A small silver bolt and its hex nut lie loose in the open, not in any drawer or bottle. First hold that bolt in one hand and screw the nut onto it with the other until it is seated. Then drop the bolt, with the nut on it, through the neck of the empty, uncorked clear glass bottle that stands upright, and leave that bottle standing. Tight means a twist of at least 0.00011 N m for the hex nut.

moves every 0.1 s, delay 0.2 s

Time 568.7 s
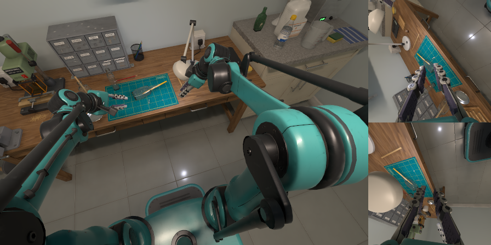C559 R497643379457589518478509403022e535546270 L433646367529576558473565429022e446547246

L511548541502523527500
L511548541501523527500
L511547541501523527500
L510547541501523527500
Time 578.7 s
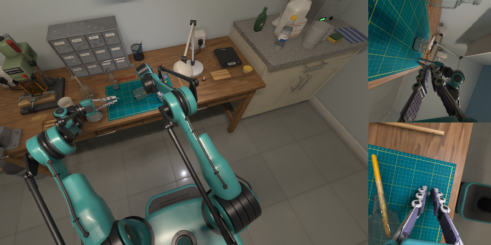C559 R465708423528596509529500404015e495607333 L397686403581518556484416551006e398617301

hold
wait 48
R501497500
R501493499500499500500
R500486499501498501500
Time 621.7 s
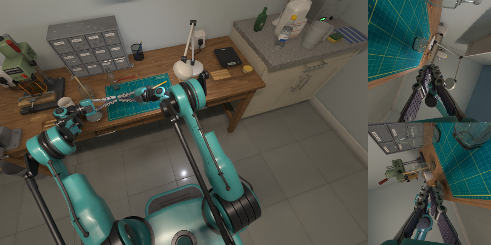C559 R410684405405528515515582445006e501598332 L397686403581518555484416552006e398617301

R501498499435519510500
R501498499435519510500
R501498499435519510500
R501498500435519510500
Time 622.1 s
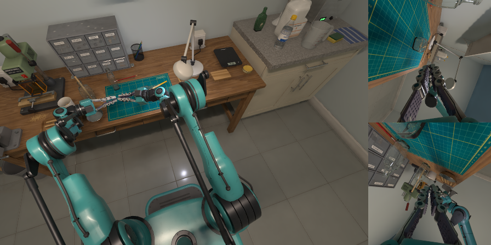C559 R410684404405528515491521403006e501598332 L397686403581518555484416552006e398617301

R501498500435519510500
R501498500435519510500
R501498500439518510500
R501498499456513507500
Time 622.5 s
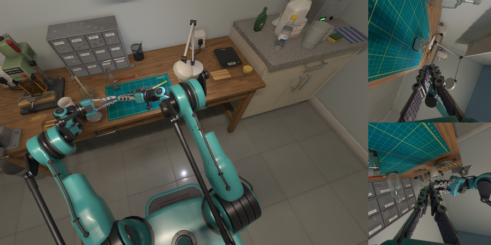C559 R410684404405528515472447420006e501598332 L397686403581518555484416552006e398617301

hold
hold
hold
hold
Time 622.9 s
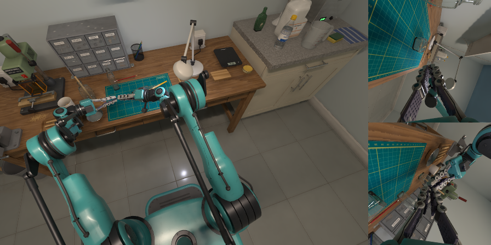C559 R410684404405527515469411467006e501598331 L397686403581518555484416552006e398617301

hold
R501498500500500500510
R501498500500500500507
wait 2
R502498499511496499500
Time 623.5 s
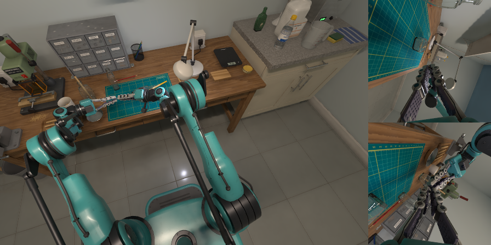C559 R410684404405528515469411467008e501598331 L397686403581518555484416552006e398617301

R502498499532491496500
R501498499550485493500
R501498499561483491500
R501498499564482490500
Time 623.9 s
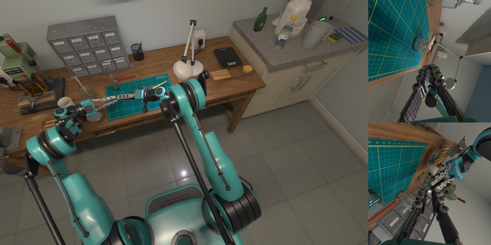C559 R410684404405527515469420448013e501598332 L397686403581518555484416552006e398617301

R501498500565481490500
R501498500566481490500
R501499500566481491500
R501499499566481491500
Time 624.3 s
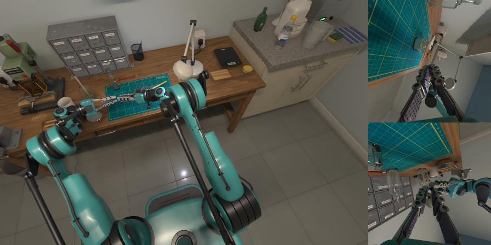C559 R410684404405528515479481404013e501597331 L397686403581518555484416552006e398617301

R501498499565481491500
R501498499565481490500
R501498500565481490500
R501498500566481490500
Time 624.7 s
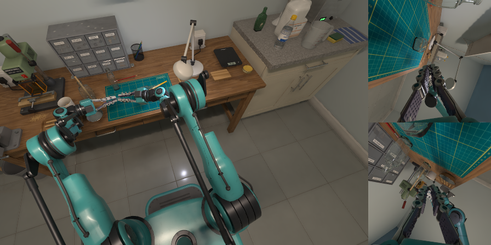C559 R410685404405527515503555417013e501598332 L397686403581518555484416552006e398617301

R501498500566481491500
R501498499566481491500
R502498499565481491500
R502498499565482490500
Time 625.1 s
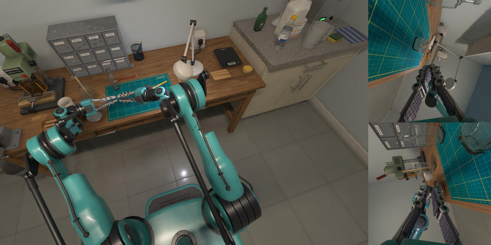C559 R410684405405527515522593471013e501598332 L397686403581518555484416552006e398617301

R501498499566482490500
R501498499566481490500
R501498499566481490500
R501498500565481491500
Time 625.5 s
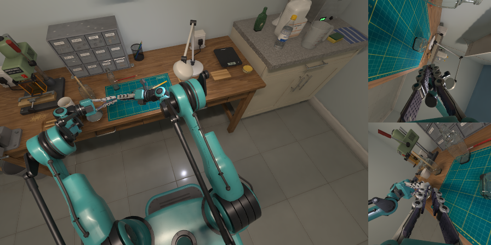C559 R410684404405527515531576557013e501597331 L397686403581518555484416552006e398617301

R501498500565481491500
R501498500565481491500
R501498499566481490500
R501498499566482490500
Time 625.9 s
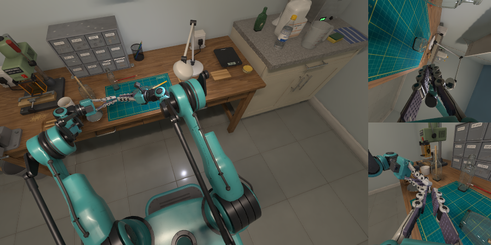C559 R410684405405527515518511598013e501598332 L397686403581518555484416552006e398617301

R501498499566482491500
R501499499554485492500
R501499500534490495500
hold
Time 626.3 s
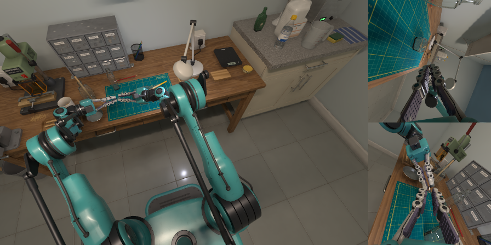C559 R410684404405527515495439579013e501598332 L397686403581518555484416552006e398617301

hold
R502498499501500500487
hold
hold
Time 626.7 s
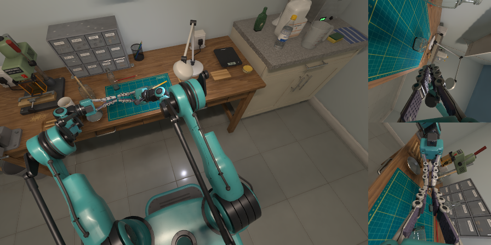C559 R410685405405528515488424564013e501598332 L397686403581518555484416552006e398617301

hold
R501498500488503502500
R501498500468509505500
R501498500450514508500
